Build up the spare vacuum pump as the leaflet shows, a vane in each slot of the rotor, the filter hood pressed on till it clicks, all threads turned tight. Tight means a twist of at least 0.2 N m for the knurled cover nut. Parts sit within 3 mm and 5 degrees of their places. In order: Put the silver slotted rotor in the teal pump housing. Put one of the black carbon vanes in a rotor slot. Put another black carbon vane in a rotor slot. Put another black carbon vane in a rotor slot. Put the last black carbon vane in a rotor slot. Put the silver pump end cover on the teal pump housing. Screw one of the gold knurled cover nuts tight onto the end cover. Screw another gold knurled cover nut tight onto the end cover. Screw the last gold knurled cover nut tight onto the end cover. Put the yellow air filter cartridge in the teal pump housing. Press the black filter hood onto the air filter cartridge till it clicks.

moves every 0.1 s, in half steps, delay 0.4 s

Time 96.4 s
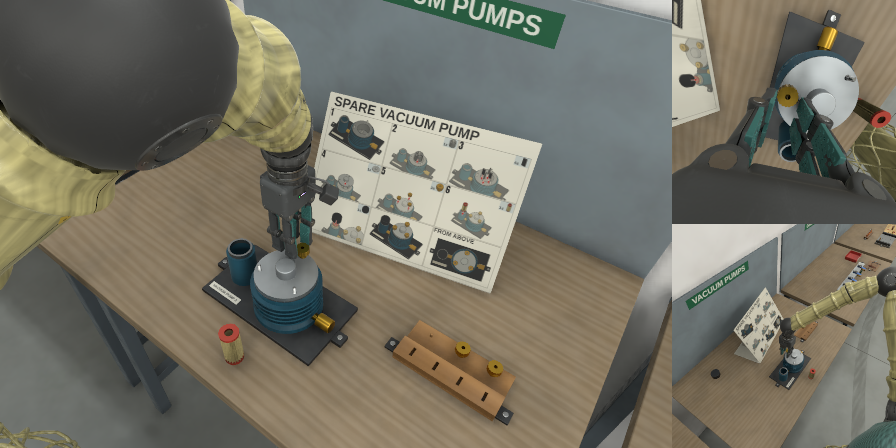C544 R485658405500600500440500420029e476527310

R517500507
R494500523
R472500534
R460500538
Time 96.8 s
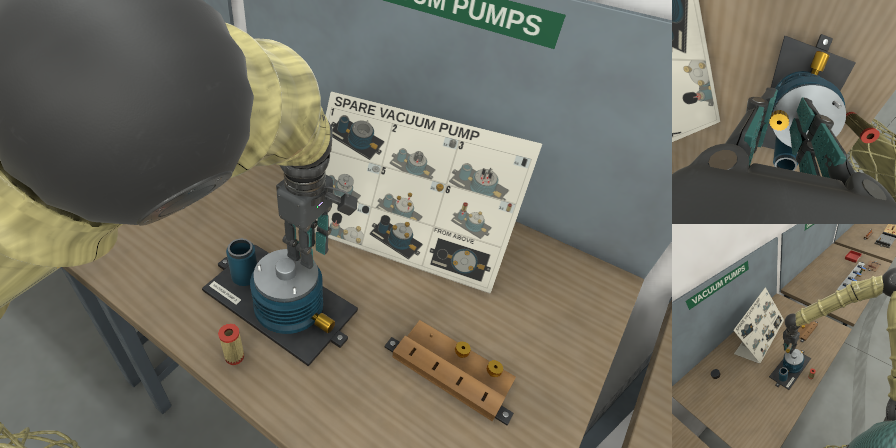C544 R493658399500600501440501420029e478529303

R459498535
R467498516
R480498494e498496489
R506500477
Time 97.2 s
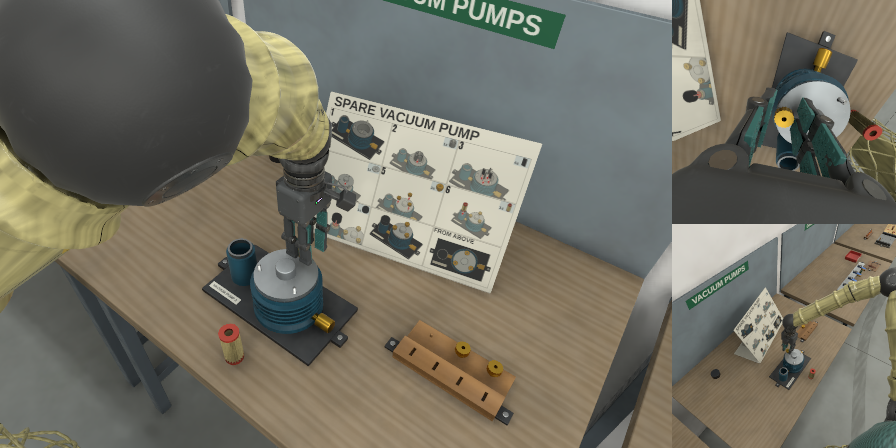C544 R491658402500600499440499420030e477529307

R530500467
R537500462
R537500467
R531498487
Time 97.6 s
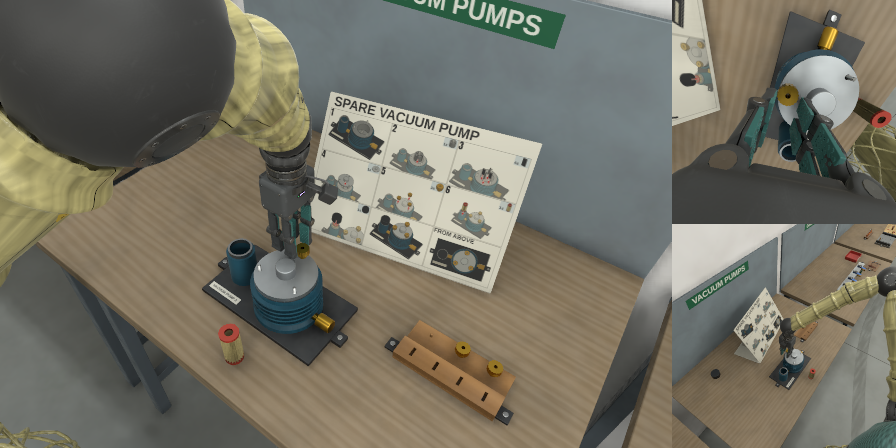C544 R485658405500600500440500420030e475527311

R517498507
R493500524
R469500535e495496533
R460500538
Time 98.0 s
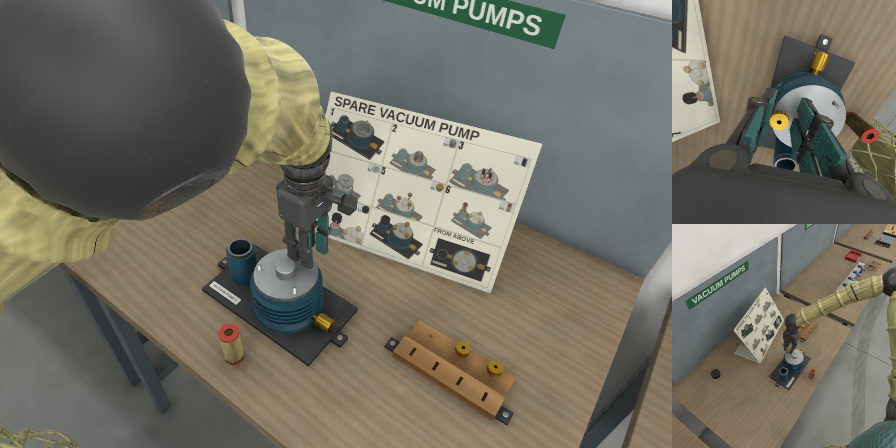C544 R493658399500600501440501420030e477529304

R461500536
R467500516
R480498494
R505498475
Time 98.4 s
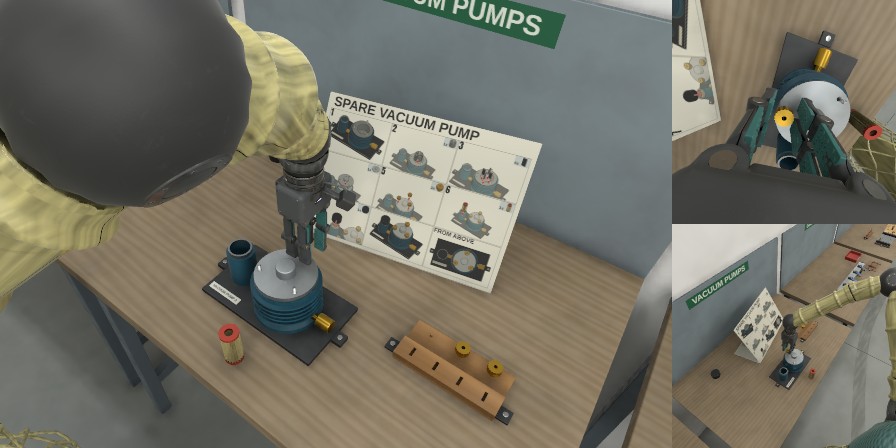C544 R491658402500600500440500420029e478529307

R528500466
R539500464e514514461
R537500467e515516464
R531500487
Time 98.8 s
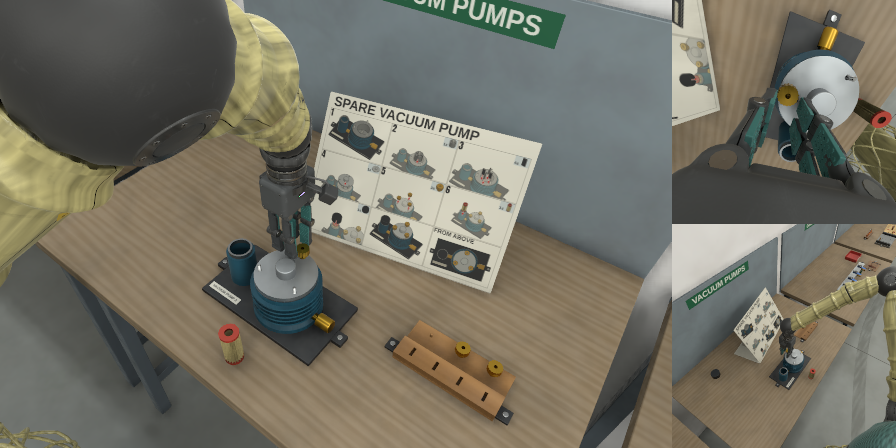C544 R485658405500600500440500420030e475527311

R517500507
R493498524
R469500535
R459498540
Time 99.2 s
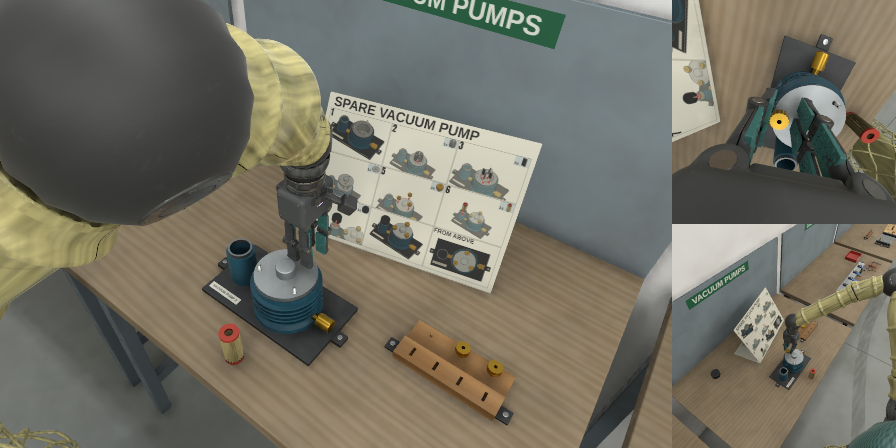C544 R493658399500600501440501420029e478529303

R461498536
R476498518
R492498502
R499498494
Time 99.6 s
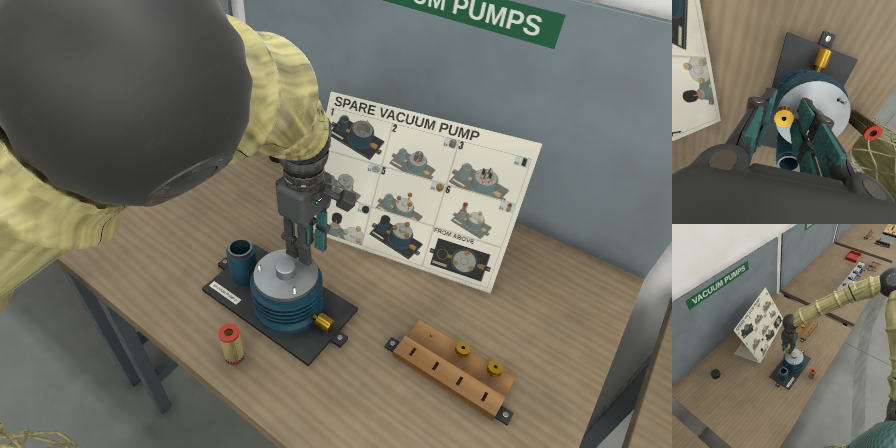C544 R491658402500600500440500420029e478529307

R502500494
hold
hold
hold
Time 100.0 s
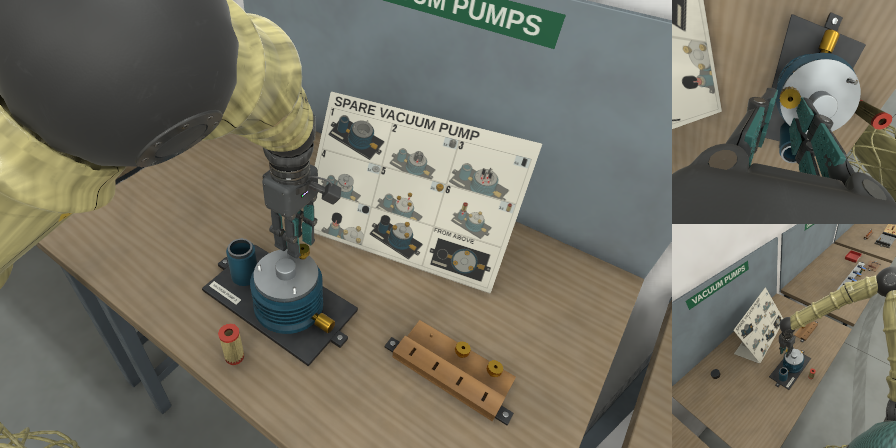C544 R486658405500600500440500420029e475527311

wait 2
R489498498
R486498493e500500493
R504498483
R525498471
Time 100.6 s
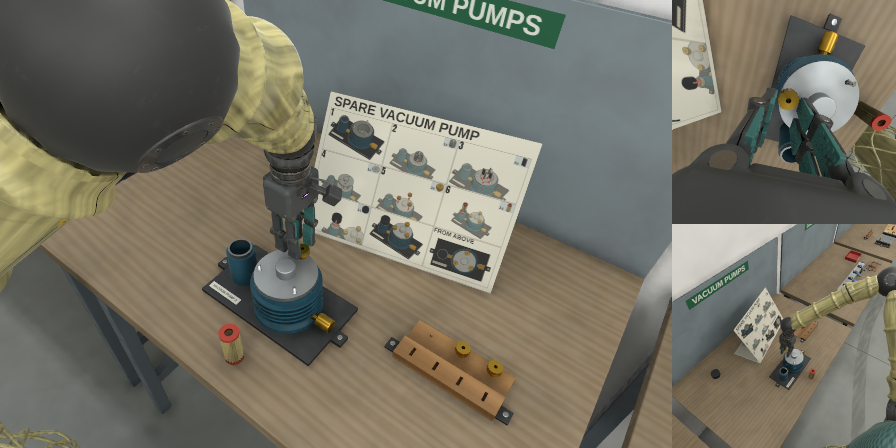C544 R487658405500600500440500420029e476527310

R537498462
R536498464
R529500486
R516500508
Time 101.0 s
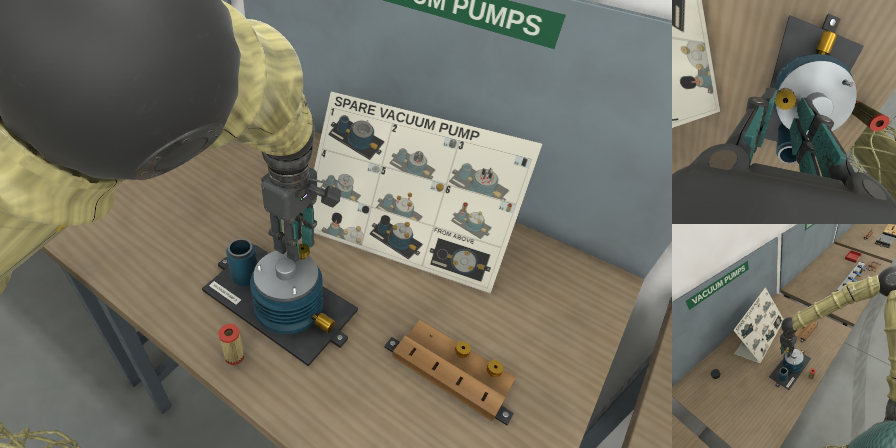C544 R487658403501600501441501419030e476527309

R493500524
R472500531e494496530
R461500536e492494533
R460500534
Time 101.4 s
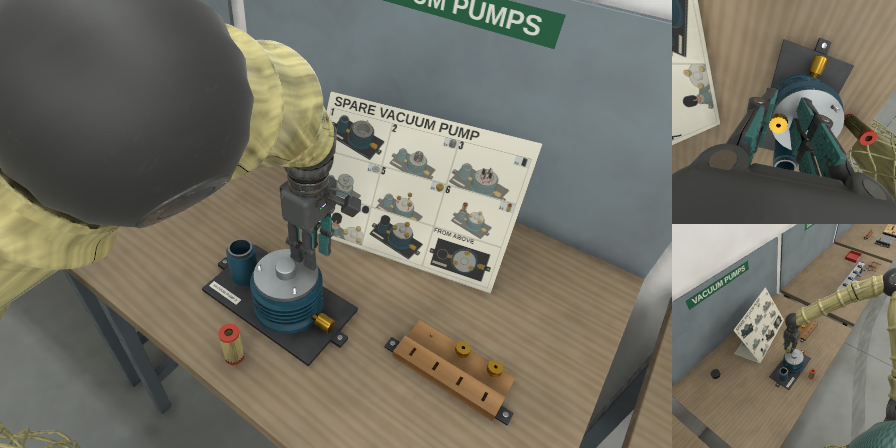C544 R494658399500600501440501420029e478529303

R467498514
R480498494
R505500475
R528500466
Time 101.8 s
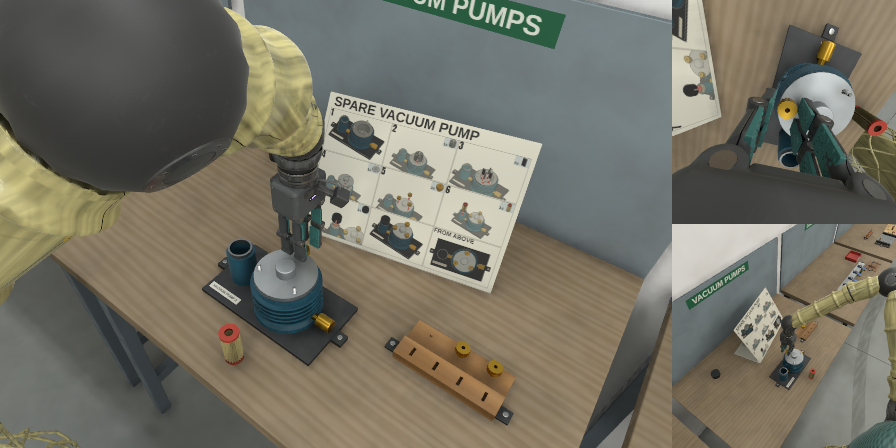C544 R490658403500600500440500420030e477529309

R538500461
R538498465
R529498486e512514486
R517500507
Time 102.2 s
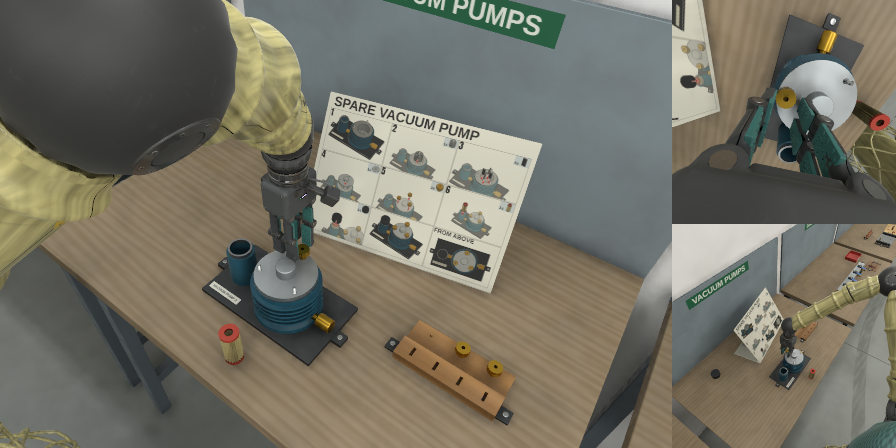C544 R486658404501600501441501420030e476527309

R494500523
R470500533
R460500538
R459500535
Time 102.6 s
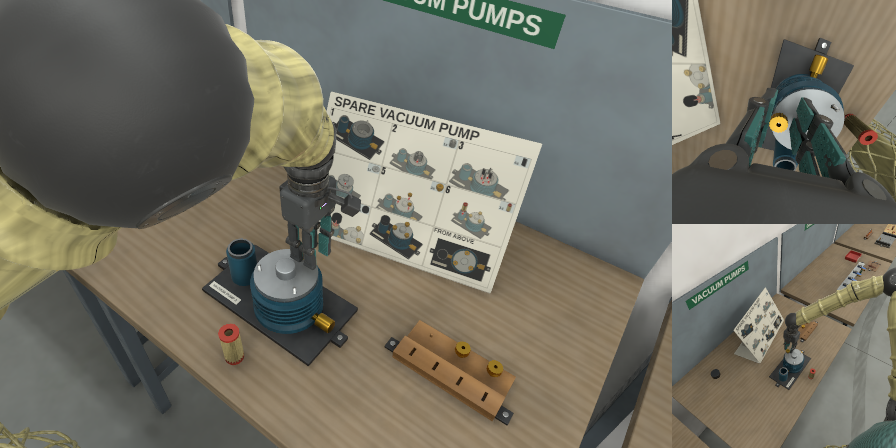C544 R494658399500600501440501420029e478529303

R467498514
R480498494
R504500476e506504470
R528500466
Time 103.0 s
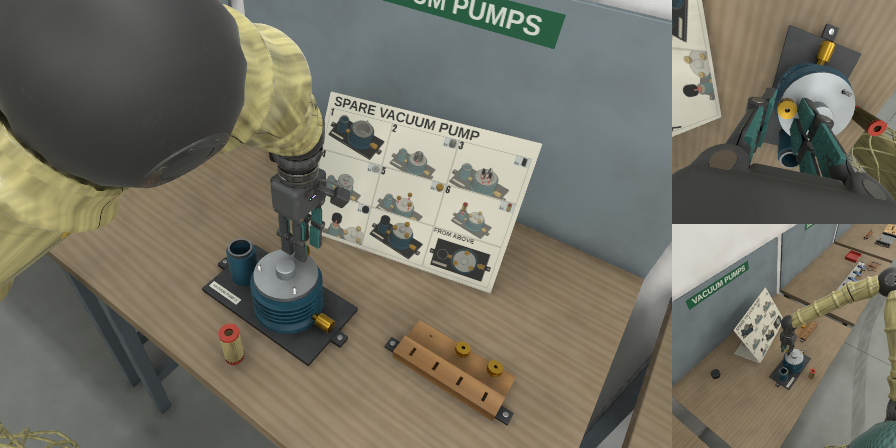C544 R489658404500600499440499420030e477528309

R538500461
R538500465
R532500485
R519500503
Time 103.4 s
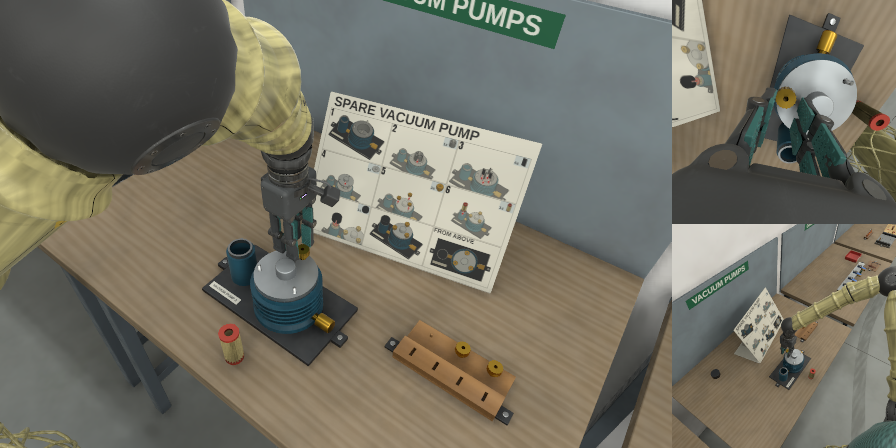C544 R486658404501600501441501420030e476527309

R495500521
R470500533
R459498540e491492538
R458498537
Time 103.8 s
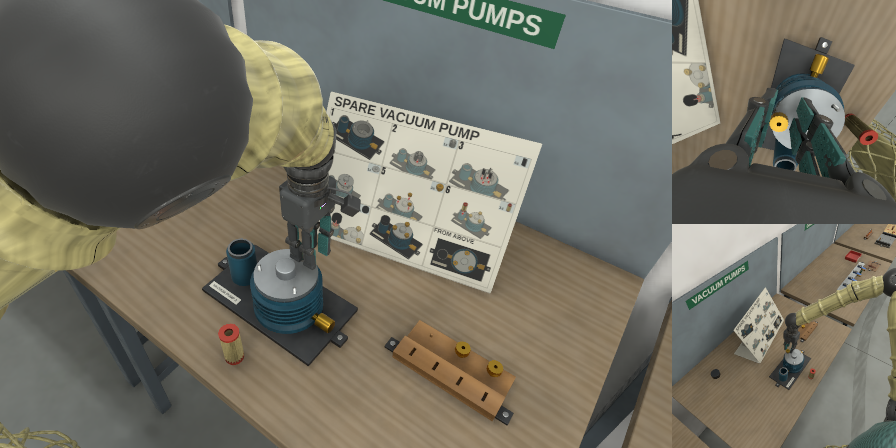C544 R494658399500600501440501420029e478529303

R472498520
R485498504
R495498497
hold
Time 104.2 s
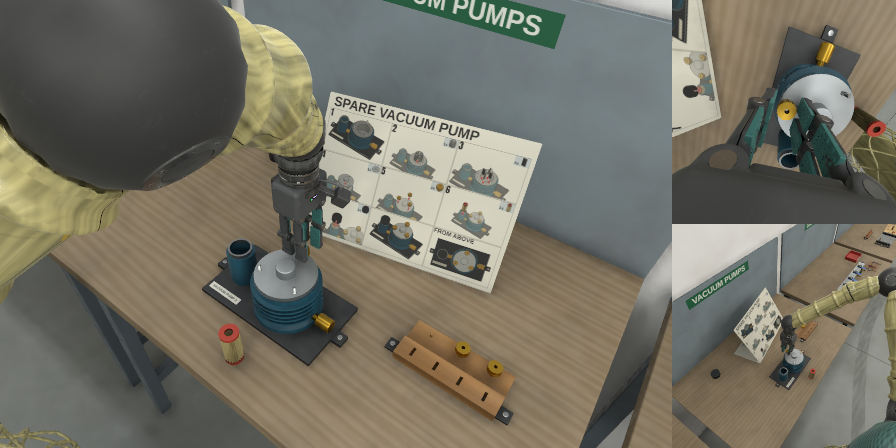C544 R489658403500600499440499420030e477528309

R502500497
hold
hold
hold
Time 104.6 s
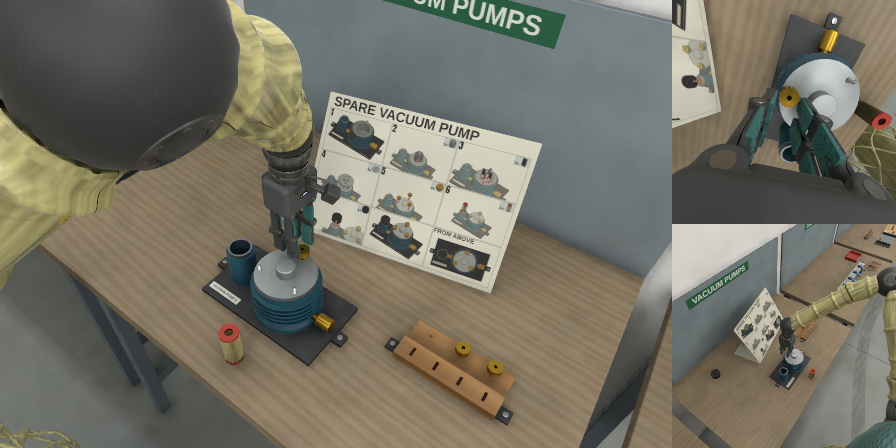C544 R486658405500600500440500420029e476527311

R497500501500500500471
hold
hold
hold
R500500500500508500500
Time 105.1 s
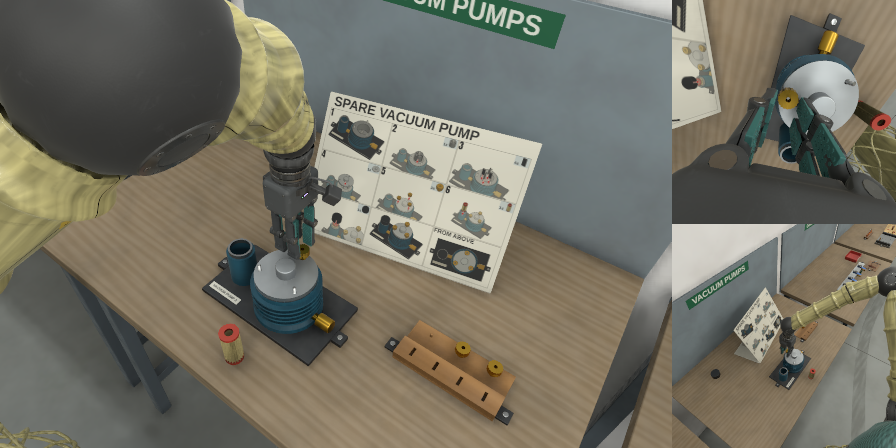C544 R487658405500600500440500420029e476527310

R502500501500524500500
R502500504500538500500
R502500504498542499500
R503498502500536500500
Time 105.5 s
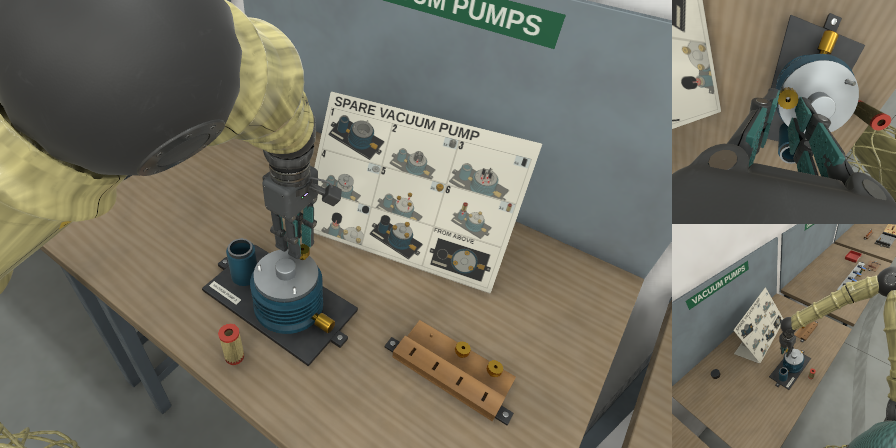C544 R486658405500600500440500420024e476527310

R502498501500524500500e494494506
R502498501500516500500
R500498500500514500500
R500498500500514500500
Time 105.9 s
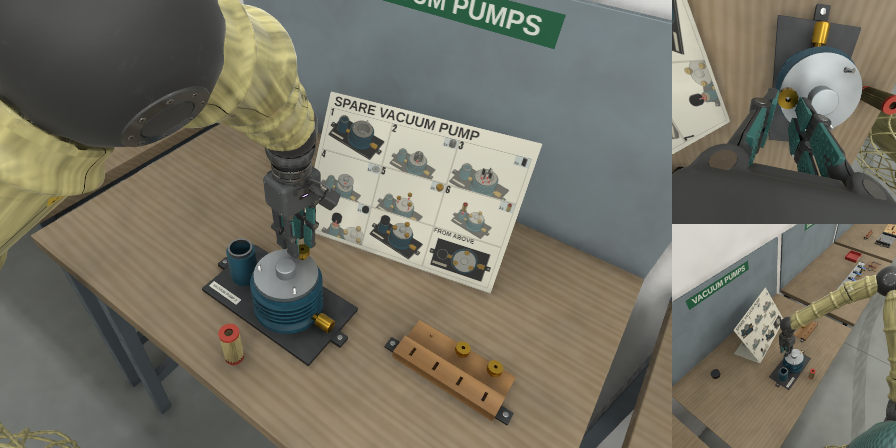C544 R487658405500600500424500435025e473524314

R500498500498514499500
R502498501498520499500
R502498501500528500500
R503498502500536500500
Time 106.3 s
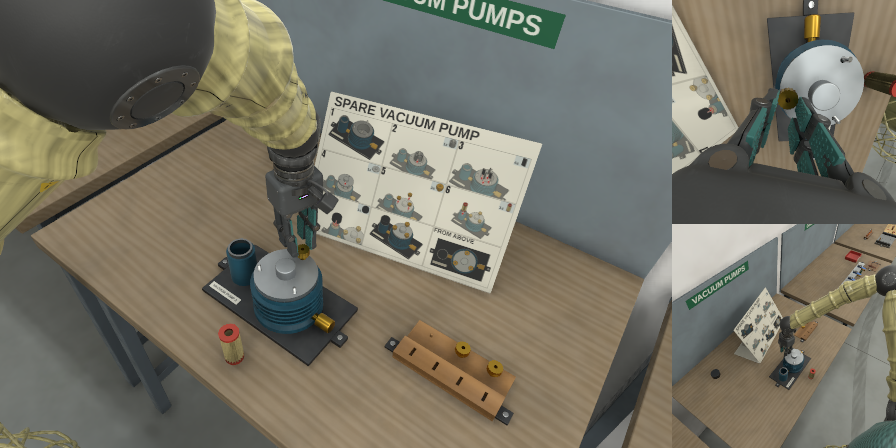C544 R488658406500600500415500447024e472523315

R503498502501538498500
R503498502499532497500e486490514
R502498501498518499500
R500498500500508500500
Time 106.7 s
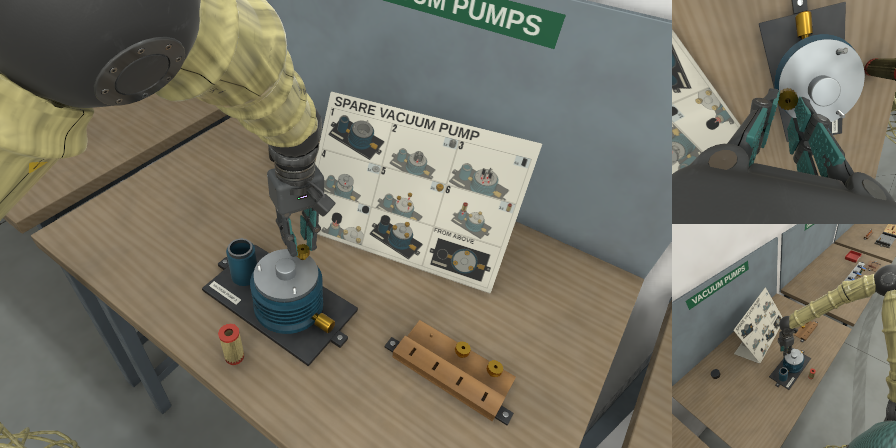C544 R488658406500600500408500461023e470522317

hold
hold
R500498500500504500510
R500498500500502500505
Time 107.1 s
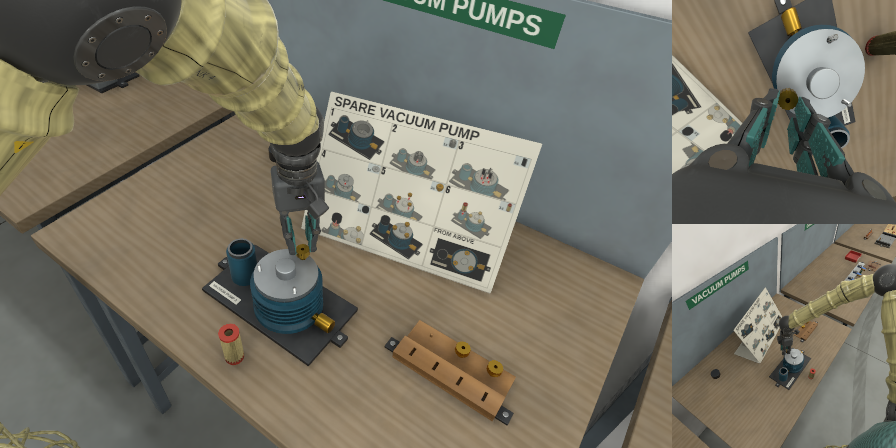C544 R489658406500600500402500479023e468520320

R497500501500502500500
R497500501
hold
hold
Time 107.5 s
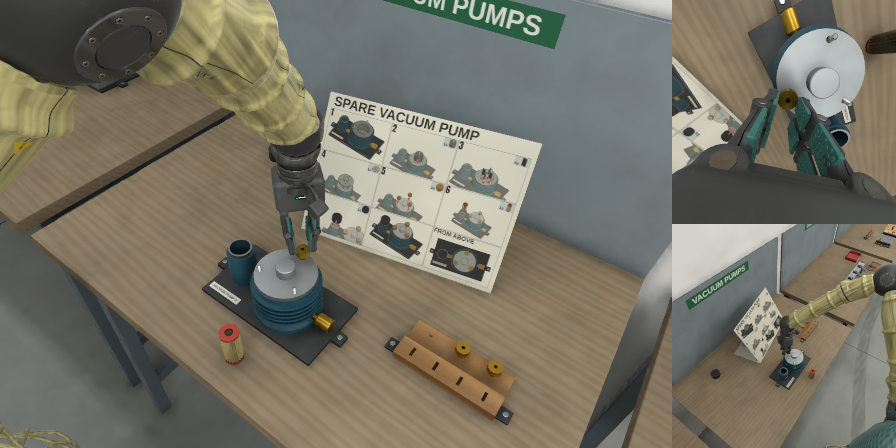C544 R489658406500600500402500480027e468520320

R500486500
R504474498500502500511
R523462487500510500500
R548460472500520500500
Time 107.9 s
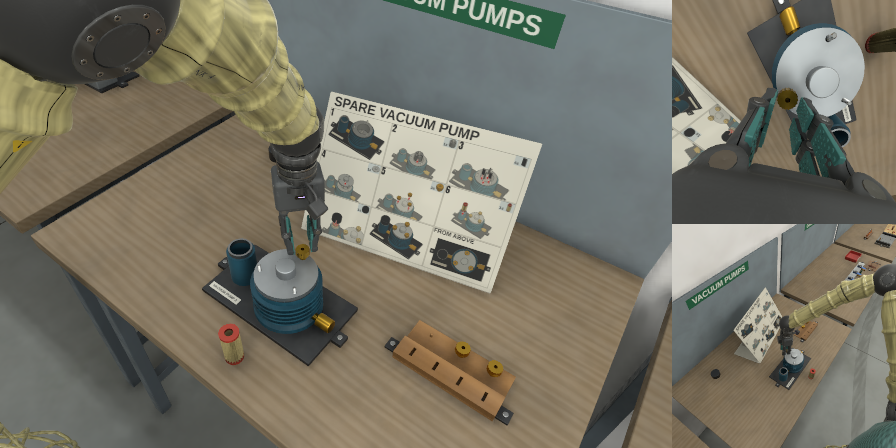C544 R489658406500600500402500481028e468520320

R574472458500526500500
R591488451500528500500
R597500449500528500500e521516466
R595506448498528499500e523522472
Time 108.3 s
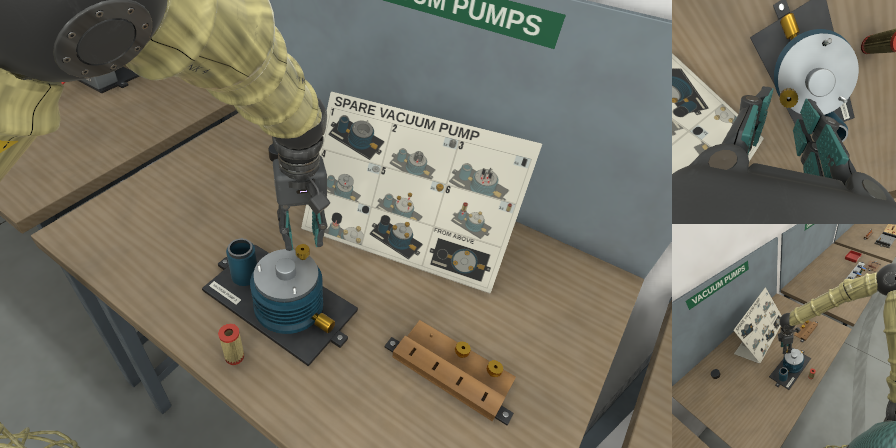C544 R491653405500600500401500484039e467518317

R592512449498530499500e523524477
R592516449498530499500e524526482
R592520449499530497500
R593524452499528497500
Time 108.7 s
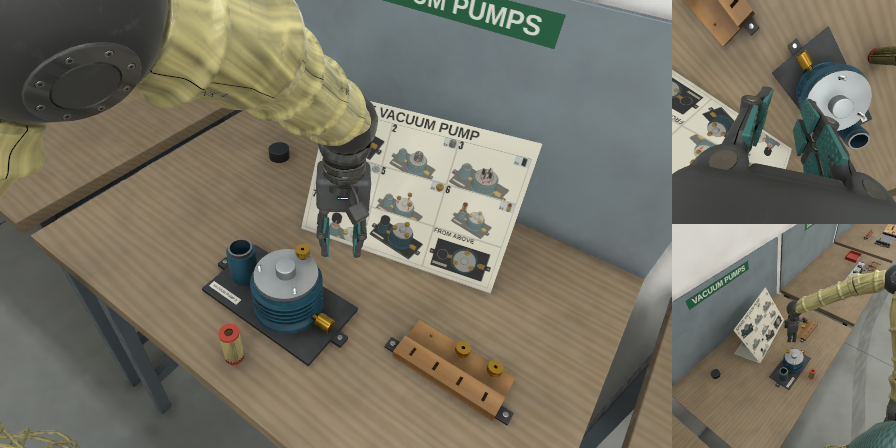C544 R510650395499600501400499505039e469519308

R590530452500528500500
R587536453500530500500e531542494
R583544455499528497500e532544500
R577552458499528497500e531548504
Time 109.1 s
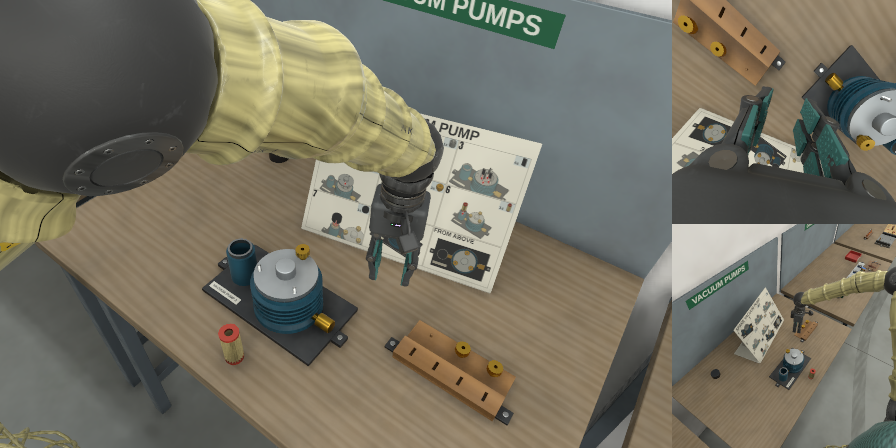C544 R530654383500600500404500527039e475525303

R560558468499524497500
R542560477499520497500
R522550488
R509536497501504498500
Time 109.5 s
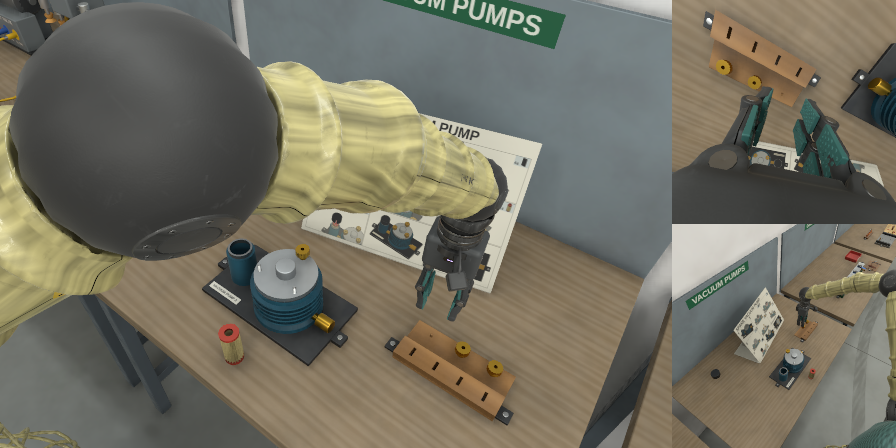C544 R550662372499600500412499547039e482535302

R502522501
R498512499
hold
R499500502
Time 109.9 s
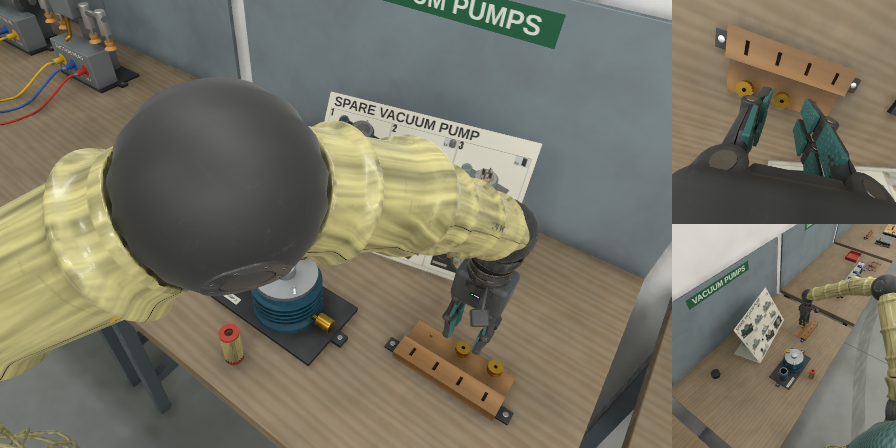C544 R560674367500600499420500560039e487544305

hold
hold
hold
hold
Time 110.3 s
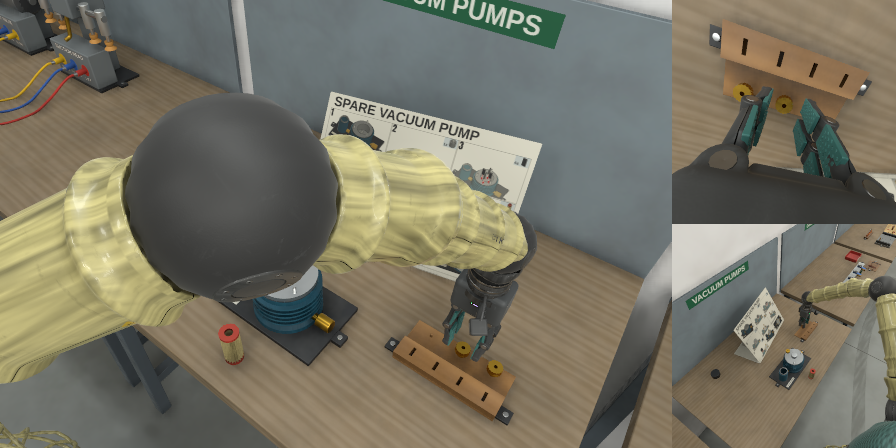C544 R561678366500600500420500560039e488546305

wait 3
R497510498
R497522498
R497526498
R498522499
R498512499
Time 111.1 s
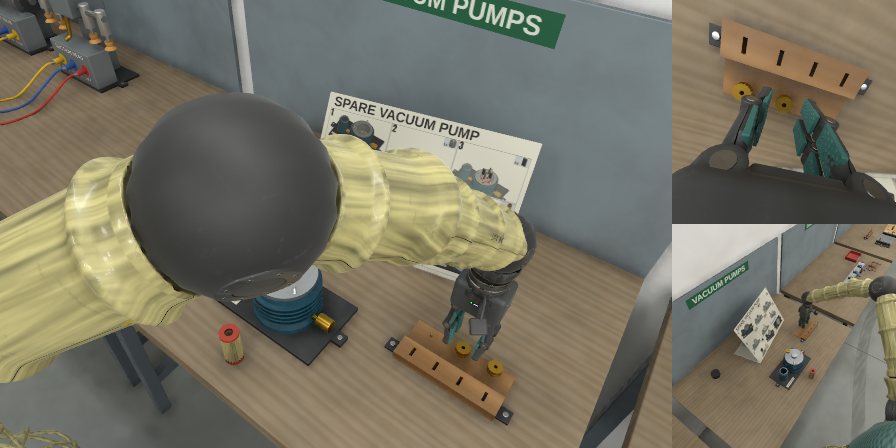C544 R561678367500600500420500560039e488546306

hold
hold
R497498501500500500460
hold
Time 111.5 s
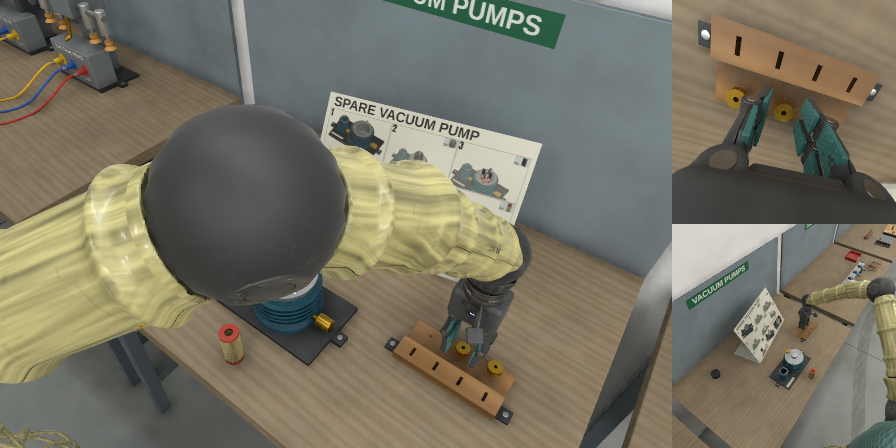C544 R561684366500600500420500560039e489548307

hold
hold
hold
hold
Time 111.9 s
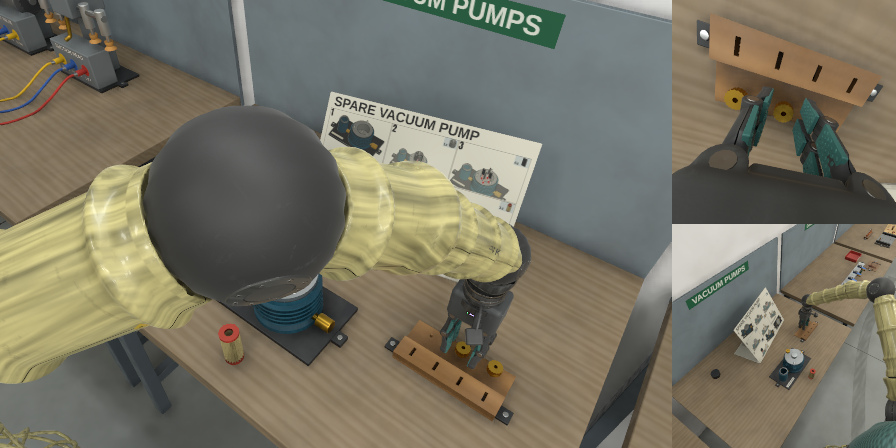C544 R561684366500600500420500560031e490549307

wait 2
R500482500
R499464502
R492438502500494500500e486470481
R482422505500490500500e479458474
R463412511500488500500e471446475
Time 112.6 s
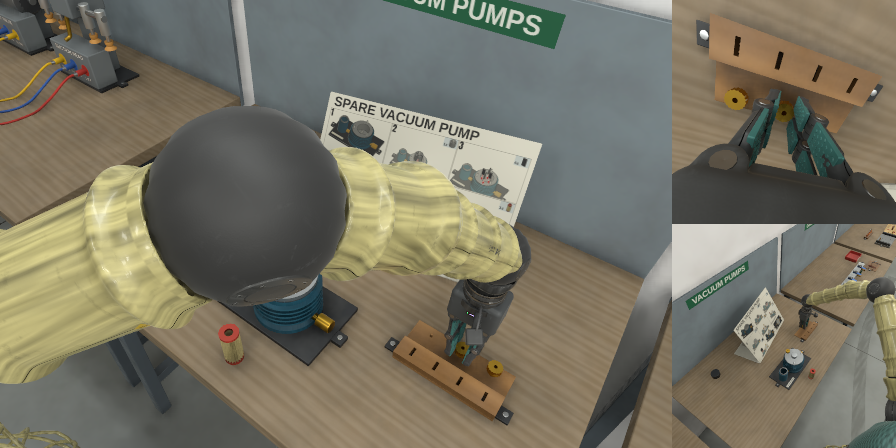C544 R561684366500600500420500560020e490549307

R444414518497486501500e463440480
R427426526497484501500e460438488
R415438529499484502500e460442492
R407452531500484500500e459446496
